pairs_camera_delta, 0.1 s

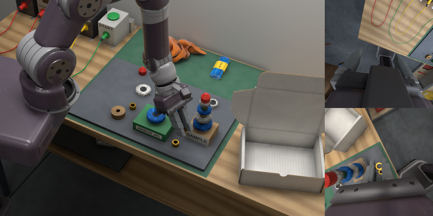R 61 60 1514, 33 86 38, -71 49 -51, 20. L -560 -378 1636, -3 70 71, 96 22 -18, 94. Base. Camera 1229, 3 -70 -71

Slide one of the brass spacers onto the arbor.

R: position x=-21 y=-51 z=-11 rotation rx=-0.2 ry=-0.1 rz=+0.4 grip=-6 | L: position x=+0 y=+0 z=+0 rotation rx=+0.0 ry=+0.1 rz=+0.0 | base forward=+0 left=+0 turn_left=+0.0
